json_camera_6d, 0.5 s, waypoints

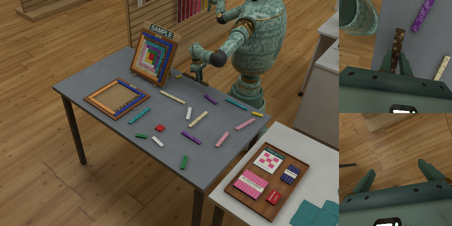R 373 -887 2713, -22 48 85, 78 -44 45, 110. L 199 -219 2093, 17 82 55, -62 52 -58, 20. Base. Camera 1313, 0 -74 -67
{"right": {"position": [0.373, -0.887, 2.713], "rotation": [-0.592, -0.758, 0.275, 0.777, -0.444, 0.447], "gripper": 0.110}, "left": {"position": [0.199, -0.219, 2.093], "rotation": [0.766, 0.242, -0.596, -0.620, 0.524, -0.584], "gripper": 0.020}, "base": [0.000, 0.000, 0.000]}

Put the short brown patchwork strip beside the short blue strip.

{"right": {"position": [0.373, -0.887, 2.713], "rotation": [-0.592, -0.758, 0.275, 0.777, -0.444, 0.447], "gripper": 0.110}, "left": {"position": [0.094, -0.186, 2.014], "rotation": [0.945, 0.158, -0.287, -0.320, 0.633, -0.705], "gripper": 0.011}, "base": [0.000, 0.000, 0.000]}
